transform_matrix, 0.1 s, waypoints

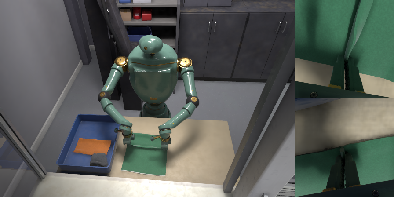R 574 -141 24, -1 1 -100, -100 1 1, 4. L 593 110 26, 1 -1 -100, -100 1 -1, 4. Base. Camera 1467 130 1334, -72 -10 -68, -9 99 -4
right matrix: -0.012 -1.000 -0.009 0.574 -1.000 0.012 0.006 -0.141 -0.006 0.009 -1.000 0.024; gripper: 0.004
left matrix: -0.015 -1.000 0.010 0.593 -1.000 0.015 -0.007 0.110 0.007 -0.010 -1.000 0.026; gripper: 0.004
base: 0.000 0.000 0.000

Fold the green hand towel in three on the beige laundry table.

right matrix: 0.001 -1.000 -0.008 0.575 -1.000 -0.001 0.010 -0.141 -0.010 0.008 -1.000 0.023; gripper: 0.026
left matrix: -0.005 -1.000 0.013 0.593 -1.000 0.005 -0.008 0.110 0.008 -0.013 -1.000 0.026; gripper: 0.026
base: 0.000 0.000 0.001
